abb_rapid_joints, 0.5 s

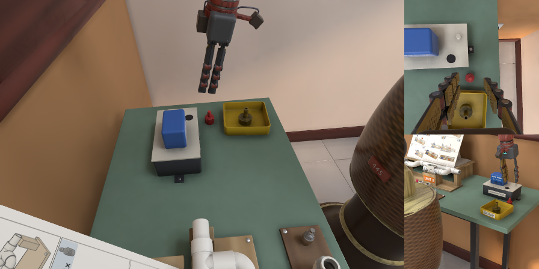R joints 26 22 19 105 2 21 -25, 567 -255 155, 20 -9 -98, -5 -100 8, 46. Torso joints 268. Camera 623 277 474, -4 -71 -70, -99 11 -5
MoveAbsJ [25.8,22.0,19.3,104.6,2.0,21.2,-25.2], vmax, fine, tool0;
g_MoveTo 46.2;
Set_torso [267.8];

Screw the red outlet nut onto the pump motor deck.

MoveAbsJ [26.1,33.0,18.2,95.3,0.2,33.0,-23.9], vmax, fine, tool0;
